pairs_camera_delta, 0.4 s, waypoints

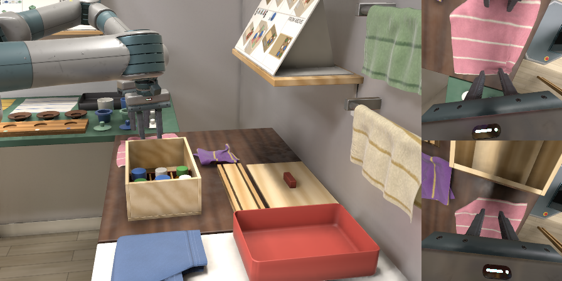R -186 10 1339, 3 92 38, -95 15 -28, 40. L -247 -53 1482, 0 93 36, -82 20 -54, 40. Base. Camera 532, 0 -94 -35

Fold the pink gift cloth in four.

R: position x=+8 y=+15 z=+13 rotation rx=-1.6 ry=-1.5 rz=+0.9 | L: position x=+16 y=+18 z=+8 rotation rx=-0.2 ry=+14.3 rz=+5.6 | base forward=+0 left=+0 turn_left=+0.0
